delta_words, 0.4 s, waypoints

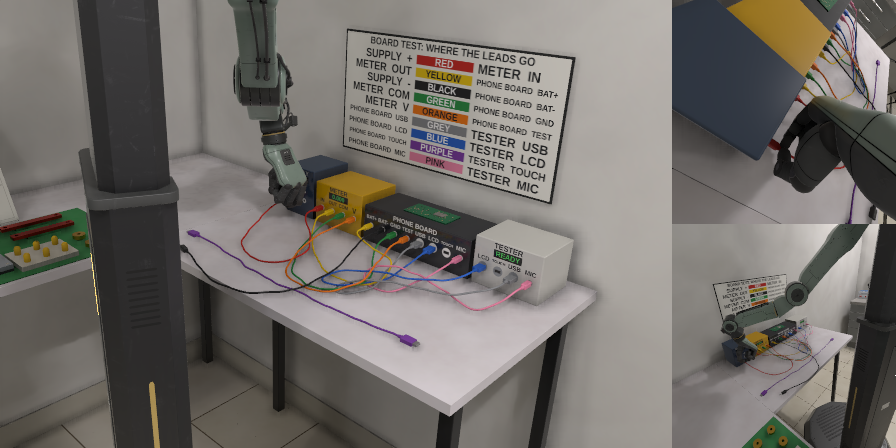R -124 604 1615, -28 93 23, 68 36 -64, 0, tips 22 44 129, 25 62 131, 8 54 76, -13 51 68. Base. Camera 643, 1 38 93, 100 -3 0

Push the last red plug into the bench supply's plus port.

R right 8 up 2 away 10 tipaway 0 open 1t501508496i501494496m500500501r500500500 B500500500
